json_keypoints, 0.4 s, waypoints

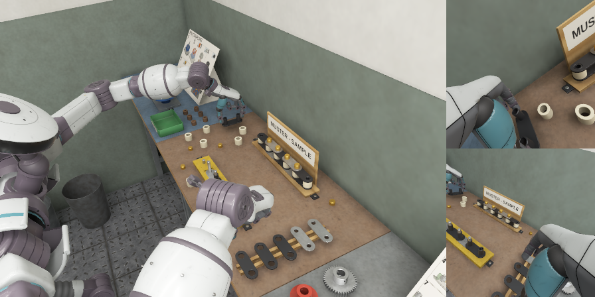R 635 -334 1024, -7 25 -97, 97 26 0, 54, tips 22 7 153, 21 108 155, 9 54 93. L 900 341 912, 1 1 -100, -100 5 -1, 51, tips 22 -8 153, 22 -105 155, 9 -54 84. Base. Camera 391 -887 1693, 28 76 -58, 91 -41 -10
{"right": {"points": [643.1, -364.4, 1139.7, 599.7, -343.7, 1023.8, 670.9, -324.6, 1023.9], "thumb": [21.5, 7.3, 153.3], "index": [21.0, 108.4, 154.6], "middle": [8.6, 54.3, 92.9]}, "left": {"points": [899.1, 339.8, 1032.2, 864.7, 342.8, 912.0, 935.2, 339.3, 912.4], "thumb": [21.5, -8.3, 153.3], "index": [21.7, -104.8, 154.6], "middle": [8.7, -53.9, 84.1]}, "base": [0.0, 0.0, 0.000]}

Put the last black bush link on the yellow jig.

{"right": {"points": [643.3, -364.0, 1140.2, 600.0, -343.3, 1024.2, 671.0, -324.3, 1024.4], "thumb": [21.7, 7.2, 153.4], "middle": [8.6, 54.5, 92.7]}, "left": {"points": [859.6, 299.2, 1052.5, 833.9, 309.0, 932.4, 886.4, 289.6, 932.6], "thumb": [21.5, -19.3, 153.3], "index": [22.6, -94.2, 154.5], "middle": [8.7, -53.9, 79.4]}, "base": [0.1, -0.1, 0.000]}
